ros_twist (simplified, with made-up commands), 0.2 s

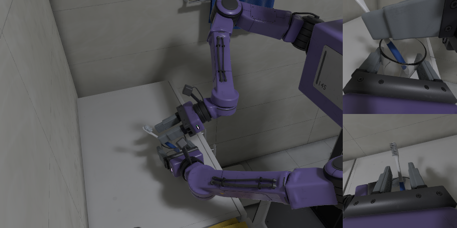R 642 -95 122, 92 -7 -39, -7 -100 0, 40. L 609 -95 52, 12 -96 -25, -99 -13 0, 79. Camera 777 572 746, -19 -75 -63, -96 28 -5

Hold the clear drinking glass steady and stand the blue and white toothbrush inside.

right_twist: {linear: {x: -0.035, y: 0.001, z: 0.017}, angular: {x: 0.00, y: 0.00, z: 0.00}}
right_gripper: {position: 0.040}
left_twist: {linear: {x: 0.000, y: 0.000, z: 0.000}, angular: {x: 0.00, y: 0.00, z: 0.00}}
left_gripper: {position: 0.075}
